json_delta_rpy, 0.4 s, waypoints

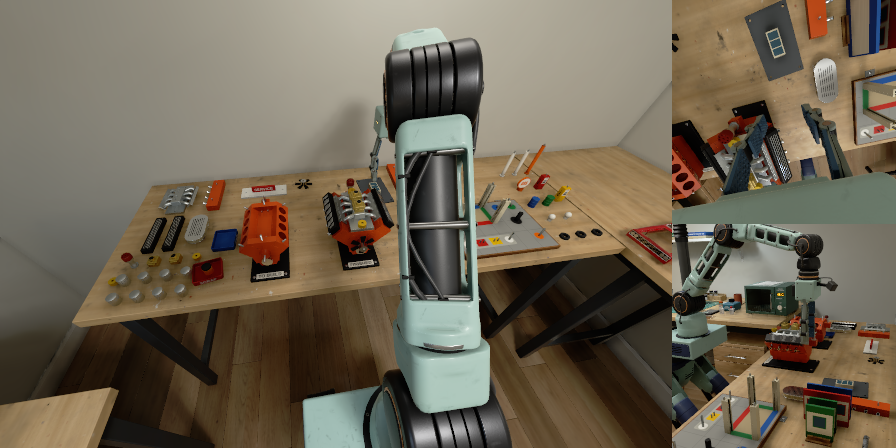R 604 -120 970, -1 1 -100, 0 -100 -1, 63. Base. Camera 0 123 1393, 70 -11 -71, -15 -99 0

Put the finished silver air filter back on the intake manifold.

{"arm": {"position": {"x": 11.6, "y": -119.3, "z": -114.7}, "grip": 0.50}, "base": {"forward": 0.0, "left": 0.1, "turn_left": 0.0}}
